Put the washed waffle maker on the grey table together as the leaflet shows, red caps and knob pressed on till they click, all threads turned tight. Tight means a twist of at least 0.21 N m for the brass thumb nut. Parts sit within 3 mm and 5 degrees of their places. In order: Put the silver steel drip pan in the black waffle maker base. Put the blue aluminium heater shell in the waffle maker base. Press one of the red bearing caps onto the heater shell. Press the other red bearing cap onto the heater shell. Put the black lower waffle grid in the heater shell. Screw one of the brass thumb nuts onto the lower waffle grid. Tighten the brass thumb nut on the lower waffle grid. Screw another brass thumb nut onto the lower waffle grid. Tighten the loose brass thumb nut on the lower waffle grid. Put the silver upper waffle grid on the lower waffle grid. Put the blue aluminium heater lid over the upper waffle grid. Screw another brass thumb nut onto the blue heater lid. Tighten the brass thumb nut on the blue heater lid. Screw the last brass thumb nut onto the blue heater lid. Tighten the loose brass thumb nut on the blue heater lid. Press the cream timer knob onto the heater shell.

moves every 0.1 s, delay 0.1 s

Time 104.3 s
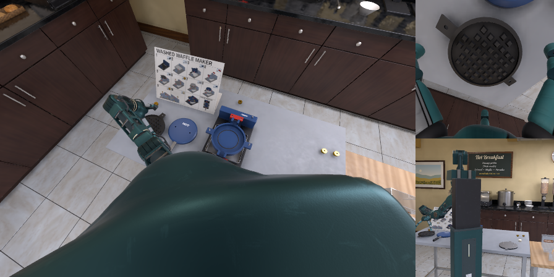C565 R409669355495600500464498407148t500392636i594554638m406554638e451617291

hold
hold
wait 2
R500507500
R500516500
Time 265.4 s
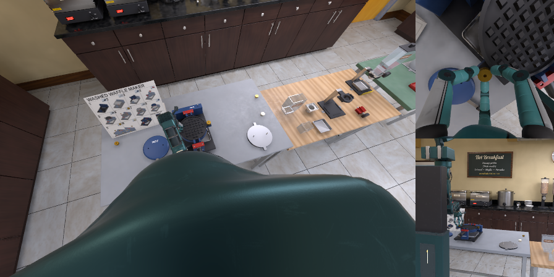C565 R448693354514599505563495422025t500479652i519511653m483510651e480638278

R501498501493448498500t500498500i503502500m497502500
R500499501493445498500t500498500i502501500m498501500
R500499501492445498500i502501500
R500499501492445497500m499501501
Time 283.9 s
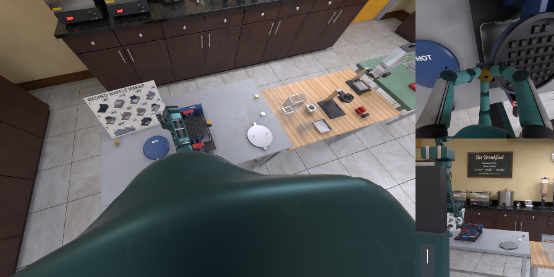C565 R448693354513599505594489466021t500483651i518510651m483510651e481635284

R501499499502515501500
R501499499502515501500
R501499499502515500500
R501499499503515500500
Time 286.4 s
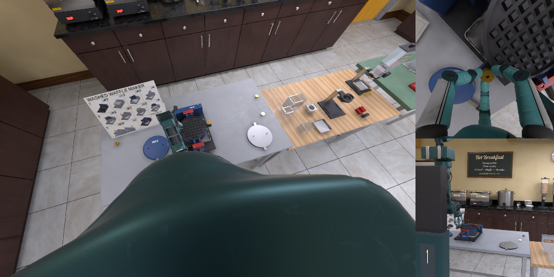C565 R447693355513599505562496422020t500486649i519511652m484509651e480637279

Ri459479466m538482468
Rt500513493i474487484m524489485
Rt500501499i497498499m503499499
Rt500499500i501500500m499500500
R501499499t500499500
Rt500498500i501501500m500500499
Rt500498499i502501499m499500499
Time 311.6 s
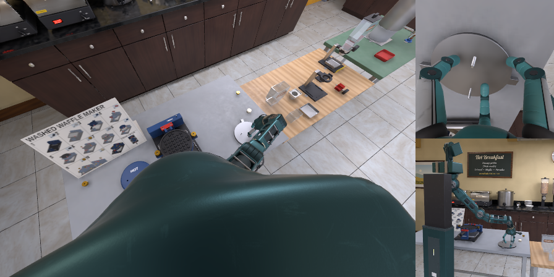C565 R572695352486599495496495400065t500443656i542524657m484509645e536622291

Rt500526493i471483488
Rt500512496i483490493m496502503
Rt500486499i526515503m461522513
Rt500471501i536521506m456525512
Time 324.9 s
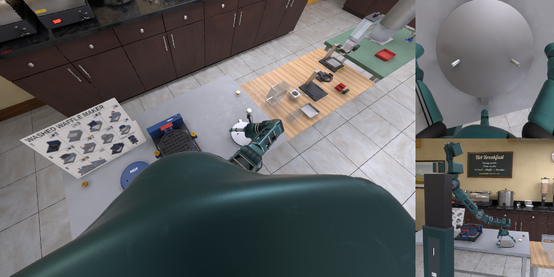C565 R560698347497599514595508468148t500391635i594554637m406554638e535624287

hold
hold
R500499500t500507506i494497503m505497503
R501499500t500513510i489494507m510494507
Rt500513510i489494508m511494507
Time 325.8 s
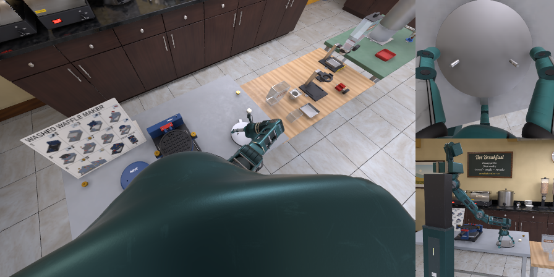C565 R560698348497599514595508468148t500409649i579546649m419547648e535624288

Rt500507503i489494503m502499501
Rt500506502i491495501
Rt500507500i490494500
Rt500506500i490494500
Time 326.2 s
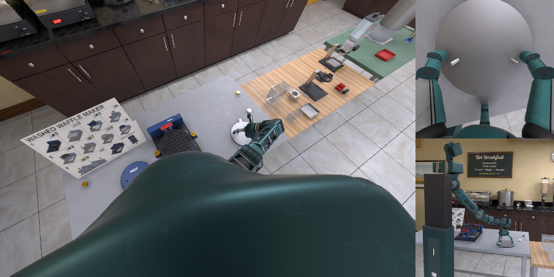C565 R560698348497599514595508468148t500418653i566538653m421545649e535624288

Rt500506500i491495500
Rt500508500i495497500
Rt500508500i497498500
Rt500507500i499500500
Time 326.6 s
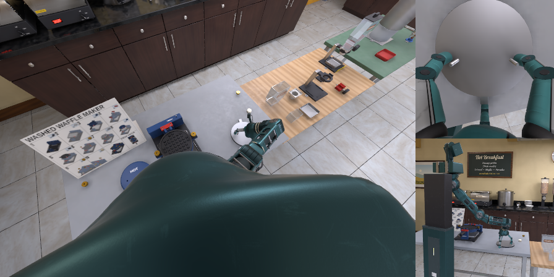C565 R560698348497599514595508468138t500427653i558534652m421546649e535624288

Rt500505500
Rt500498501i495497501m504497502
Rt500511503i475486500m525486508
Rt500527501i457475493m545474508
Rt500537498i449470487m555468505
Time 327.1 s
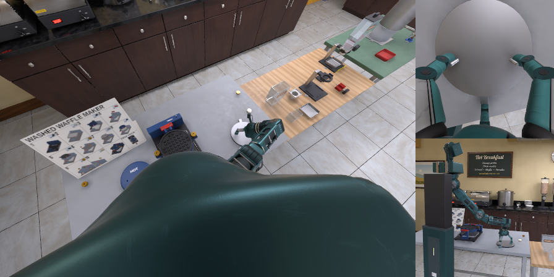C565 R560698348497599514595507468132t500431654i556533653m423544650e535624288

Rm554469504
Rt500533493i467481484m553470495
Rt500518493i488493495m529483489
Ri497498502m516491490
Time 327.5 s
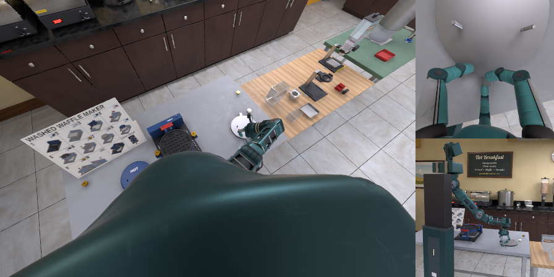C565 R560698348497599514595507468029t500471650i506503639m472516655e535624288

Rt500496504i515508515m489506500
Rt500486506i527516513m484509504
Rt500481505i529517509m480512505
Rt500477502i531518503m486508501
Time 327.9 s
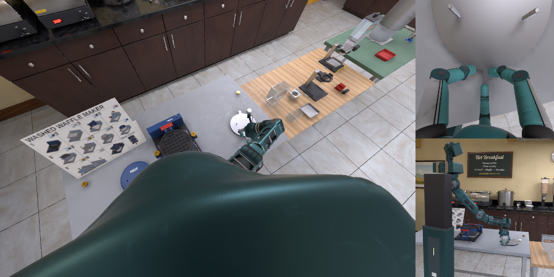C565 R560697348497599515595508468042t500469652i519511650m470517652e535624288

Rt500476500i532518500m486508500
R501501501t500481500i534520498m486508500
Rt500484500i534520496m485509500
Rt500491500i519511497
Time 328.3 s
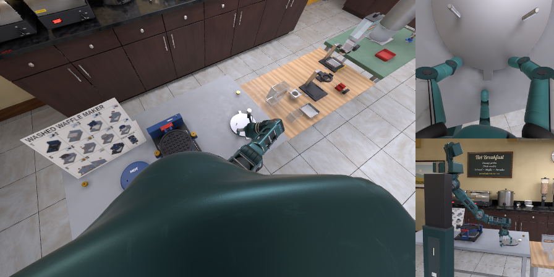C565 R560698348497599515595508468100t500442653i555532651m453527653e535624287

R499500499i499500501m491505500
Rt500499500i489494503m494504499
R499500500m495503499
R500494500i494496502
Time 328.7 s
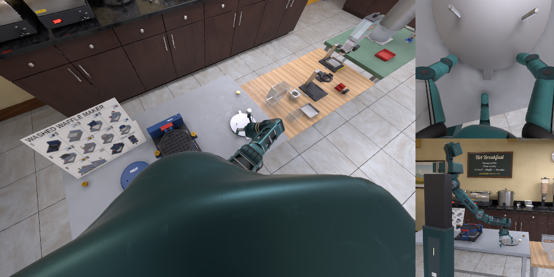C565 R560697348497599514595508468116t500436653i560535651m444532652e535624288

R500486500m499501500
R500477500m501499501
R500472500m502499501
R500474500
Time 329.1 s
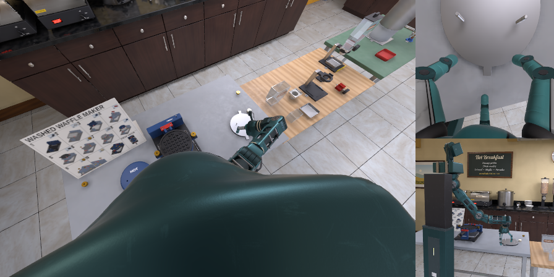C565 R560690348497599515595508468114t500436653i556532653m442533652e534625286

R500482500
R500491500
R500497500
hold
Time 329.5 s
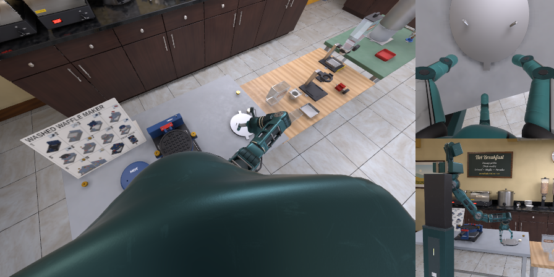C565 R560684348497599515595508468113t500436653i556532653m444533653e533626286

hold
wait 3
R500494500t500504500i496498500m503498500
R500489500t500509500i491495500m508495500
R500491500t500510500i490494500m509495500
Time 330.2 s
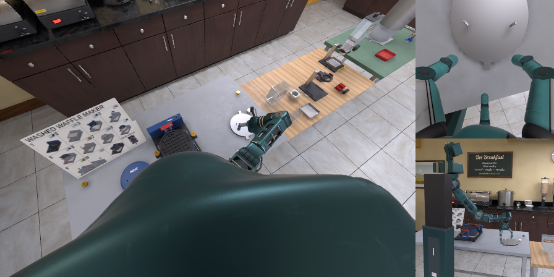C565 R560682348497599514595508468109t500438653i554531653m445532653e533626286

Rt500508500i490494500m510494500
Rt500505500i490494500m510494500
Rt500504500i496498500m509495500
Rt500505500i496498500m504498500
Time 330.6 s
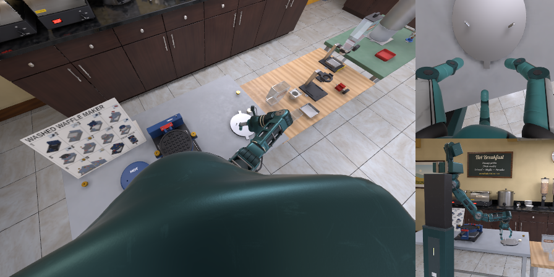C565 R560681348497599514595508468084t500447653i542524653m457525653e533626286

Ri497498500m504498500
Rt500505500 B499500498
Rt500501500i499499500m501499500 B492500487
Rt500509499i489494498m511493498 B483500469
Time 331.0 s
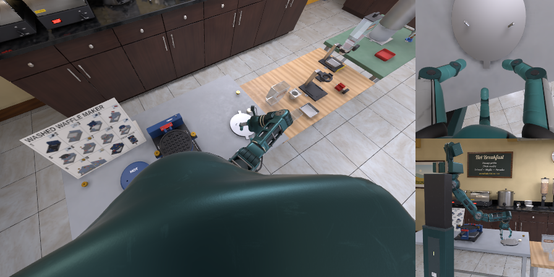C565 R560681347497599514595508468075t500453653i539523653m461522653e533626286

Rt500503500i499500500m500500499 B473501452
R503498495m499501500 B468502444
B468502444
B473501453
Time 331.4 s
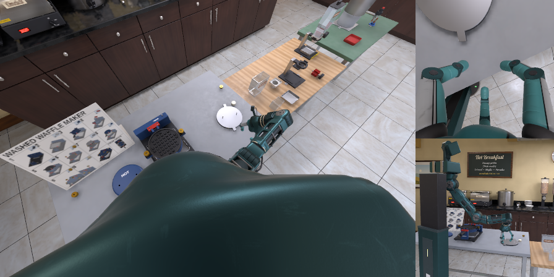C565 R560681347497599514595508468069t500456653i537521653m463521652e531626288

B481501468
R496502504 B492500485
R496502504 B507500496
B523500499
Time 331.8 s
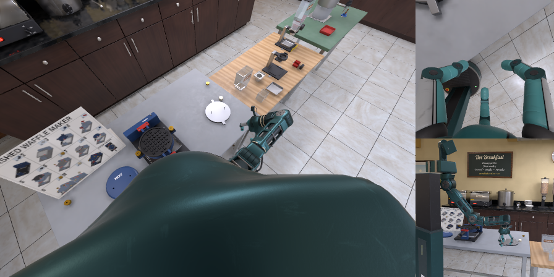C565 R560681348497599515595508468071t500456653i538522653m462522653e534626286

B538500497
B549500495
B556499495
B558499494
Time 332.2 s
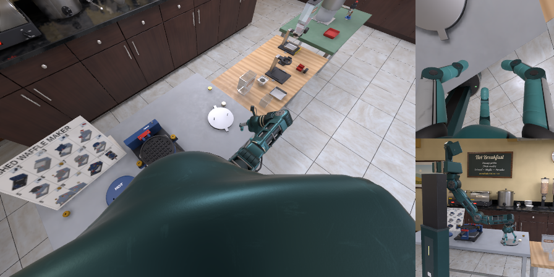C565 R560681348497599515595508468071t500456653i538522653m462522653e534626283

B554499496
R501499499 B545500499
B532500500
B517500500
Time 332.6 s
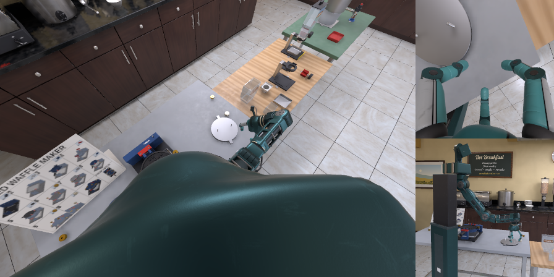C565 R560681347497599514595507468071t500456653i538522653m462522653e534626282

hold
hold
hold
hold
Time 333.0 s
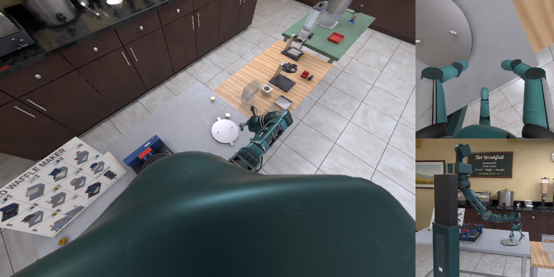C565 R560681348497599515595508468071t500456653i538522653m462522653e533626286

hold
hold
hold
hold
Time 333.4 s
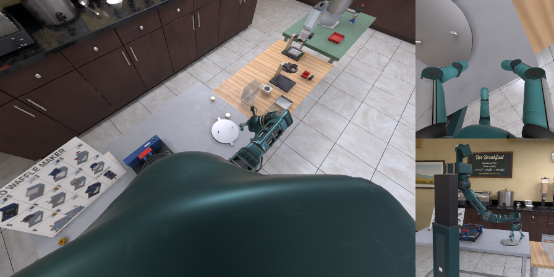C565 R560681347497599514595508468071t500456653i538522653m462522653e534626285

hold
hold
R496501505498507500500
R493501509495516500500
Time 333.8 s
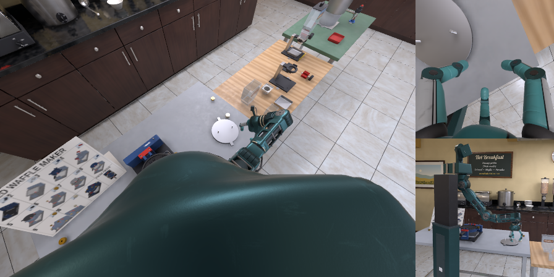C565 R560681348497599514594508467071t500456653i538522653m462522653e533626286

R489501514492526500500
R487501518490533500500
R485502520490538502500
R485503521490539503500
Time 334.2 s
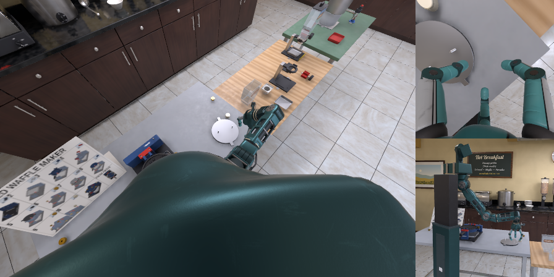C565 R556681354500600502574501432071t500456653i538522653m462522653e529627288

R485503521490539505500
R485502521491539506500
R486502519493538507500
R487503517494535507500
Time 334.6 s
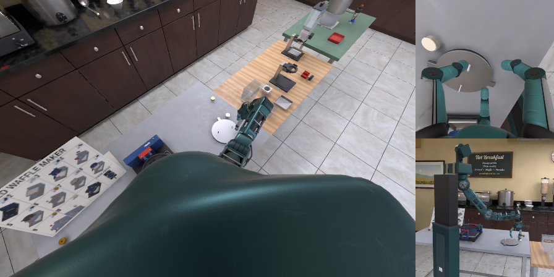C565 R549683362490599490525493404071t500456653i538522653m462522653e525625294

R490502514496528506500
R493502509498519505500
R497501505500510502500
hold
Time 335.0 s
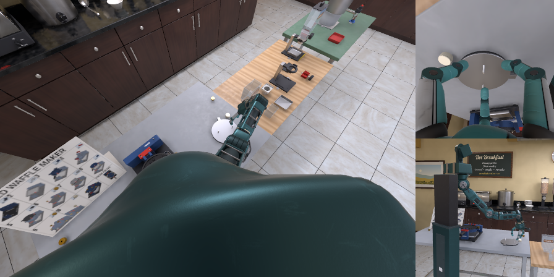C565 R545684367478597490490488401071t500456653i538522653m462522653e524622297

R499500500500500500500
hold
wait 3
Rt500505500i495497500m498501500
hold
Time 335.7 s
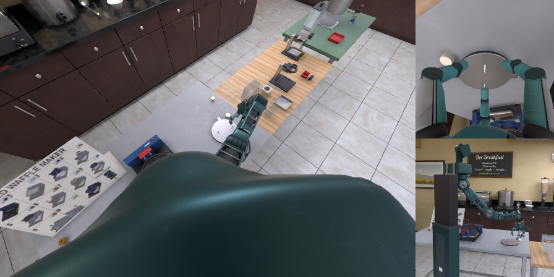C565 R545684367478597490489488401071t500456653i538522653m462522653e524622297

hold
Ri498499500
hold
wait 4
R501509499
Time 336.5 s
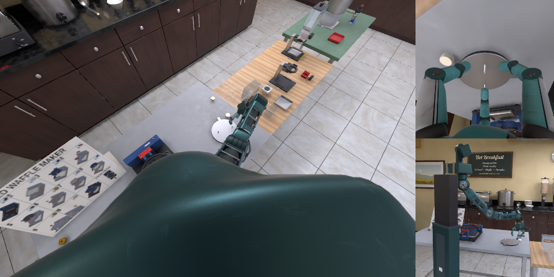C565 R545684367478597490489488401066t500461653i534519653m460523653e524622297

R501518499
R500525499
R500525500
R500522500
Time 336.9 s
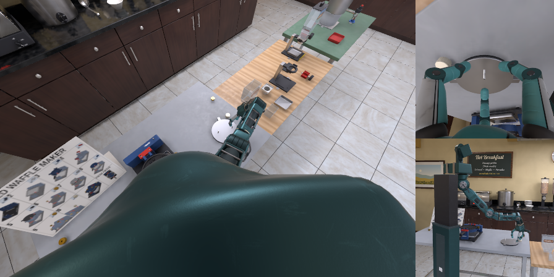C565 R545690367477597490489488401066t500461653i534519653m460523653e525622298

R500516500
R500512500
R500510500
R500505500
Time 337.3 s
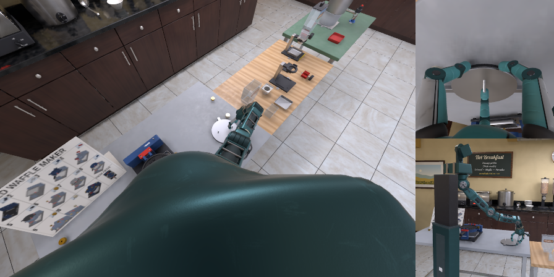C565 R545698367477597490489488401066t500461653i534519653m460523653e526619300

hold
Ri501501500
hold
Rt500499500i502501500
Rt500498500
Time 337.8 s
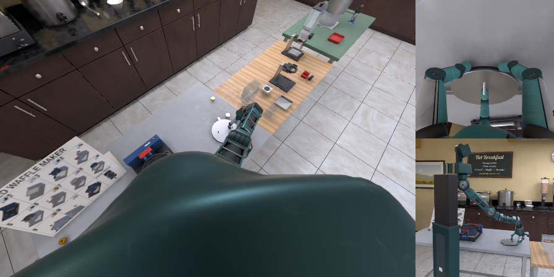C565 R545698367478597491489488401065t500462652i533519652m460523653e526619301

Ri503502501
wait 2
Rt500518500i489494501m512493501
R500502499500500500500m510494502
Rm518490496
Rt500506499i497498500m518489494
Ri497499500m518489494
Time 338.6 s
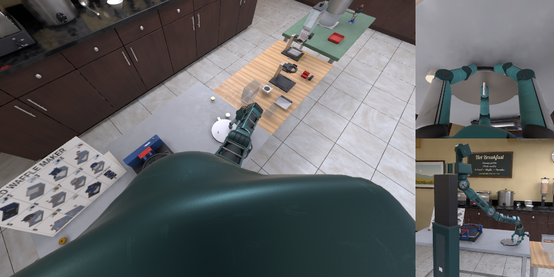C565 R545698368478597491489489401046t500474653i524514653m466520654e526619301

Ri495498500
Ri494497500m517490495
Ri494497499
Rt500506498i495497499
hold
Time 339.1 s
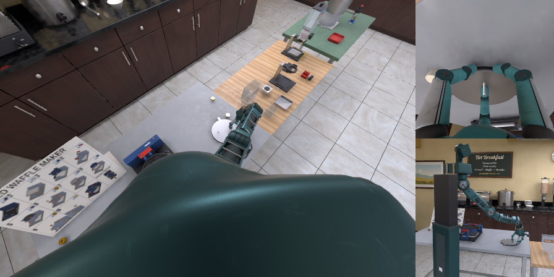C565 R545698368478597491489489401044t500474653i523513654m467519654e526619300

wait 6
Rt500507497i491495496m509495497
Rt500513495i484491492m516491494
Rt500518492i477487488m524486490
Rt500521490i474485485m530482486
Rt500520490i473485484m537479482
Rt500516493i475487485m536479484
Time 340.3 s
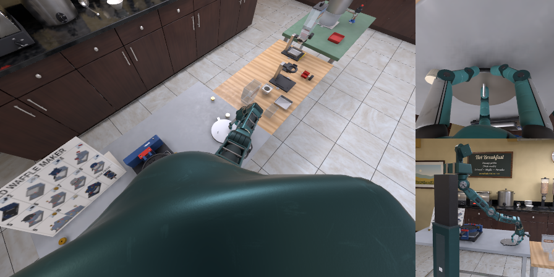C565 R545699367478597491489488401037t500481650i518510651m464521653e526619300

Rt500513494i477489486
Ri479490488m536479484
Rt500485506i518510509m494503506
hold
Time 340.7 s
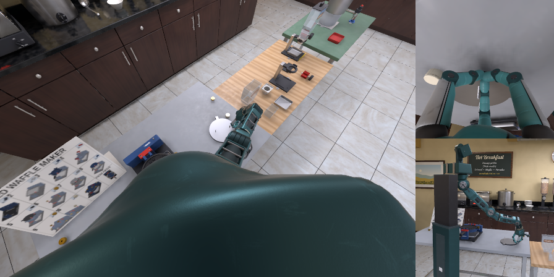C565 R545699367478597491489488401000t500491646i503502644m492505643e526619300

Ri518510508
R499501499m489506506
R499495499i503502500m490506504
R498488499m490506504
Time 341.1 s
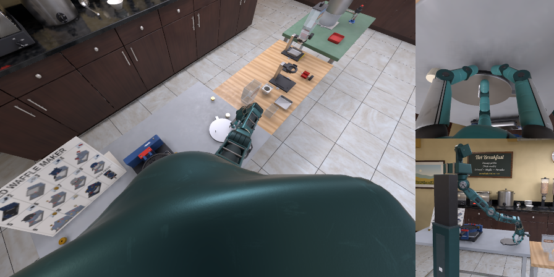C565 R545698368478597491489489401028t500476652i521512653m483510650e526619301

R493482502m497502501
R486480502500501500500m502499500
R483484502m503498499
R485490502m502499499
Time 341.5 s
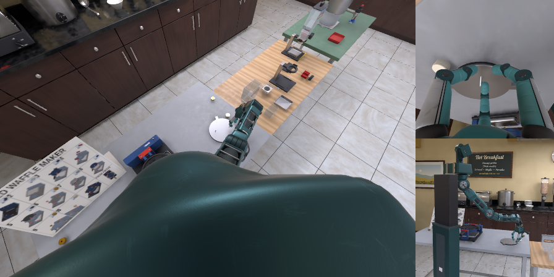C565 R542692367478597491489488401034t500476652i521512652m477514653e522623297

R490495502
hold
hold
hold
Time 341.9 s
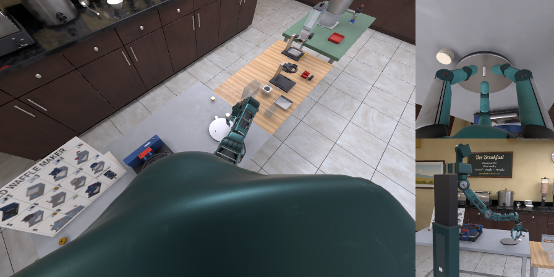C565 R538689368478597491488488401033t500476652i521512652m479512652e520625296

Rt500490500i509505500m491505500
Rt500481500i512507500m487507500
Rt500482500i513507500m487507500
Ri511506500m486508500
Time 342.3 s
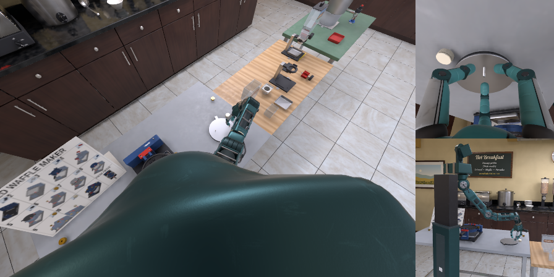C565 R538689368478597491488488401048t500467653i527516652m473516652e520625297

Rm490506500
hold
hold
hold
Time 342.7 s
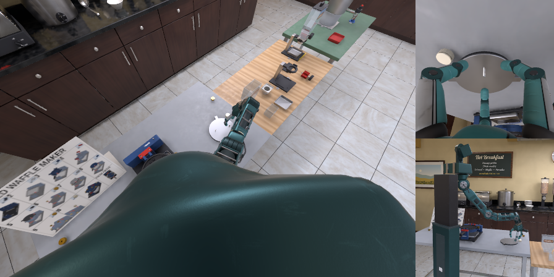C565 R538689368478597491488488401073t500456653i537522652m460523652e520625297

hold
R504508502499500502500
R507515503498500503500
R507518503
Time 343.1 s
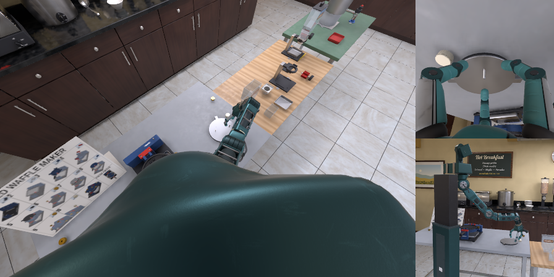C565 R539691369476597490489487402074t500456653i538522652m459524652e521624298

R503517502500501501500
R501514500
R500510500
R500505500
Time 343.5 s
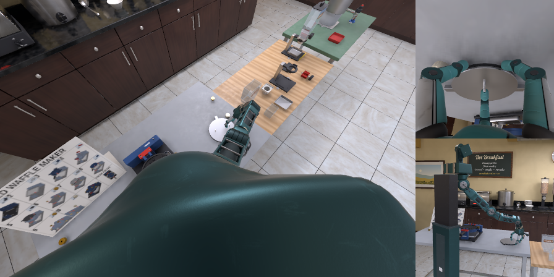C565 R540698369474596489488486402074t500456653i538522652m459524652e524618302

Rt500499500
Rt500498500i501501500
Ri502501501
Rt500497500i503502501
Rt500497501
Ri504502502
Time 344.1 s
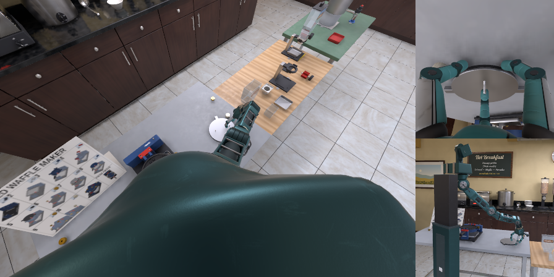C565 R540698369475596490488486402075t500455652i538522652m459524652e525618303

Rt500499501i505503502
hold
Rt500503499i500500499
Rt500514499i492495499m510494500
Rt500522498i484491498m509495503
Rm517490498
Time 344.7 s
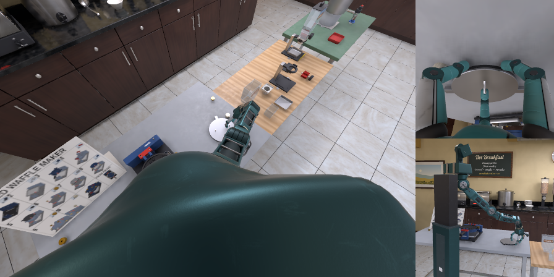C565 R540698369475596490488486402065t500462652i535520652m462522653e525617303

Ri489494499m519489495
Ri494497499m520488493
hold
Ri495498499m520489493
